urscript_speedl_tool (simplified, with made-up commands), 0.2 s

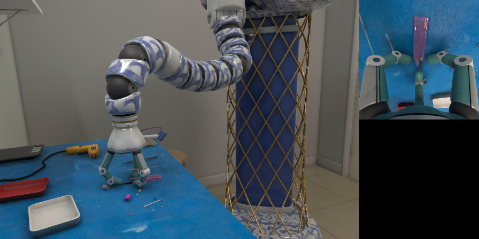R -138 290 628, 0 100 -1, -21 -1 -98, 36, tips 0 -26 133, 23 13 133, -23 13 133. Camera 290, -1 20 98, 100 4 0

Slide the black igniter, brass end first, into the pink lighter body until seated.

speedl(in_tool([0.017, -0.008, 0.001, 0.00, 0.00, 0.02]), a=5)
rq_move(190)
set_thumb([0.000, 0.000, 0.000])
set_index([0.000, 0.000, 0.000])
set_middle([0.000, 0.000, 0.000])
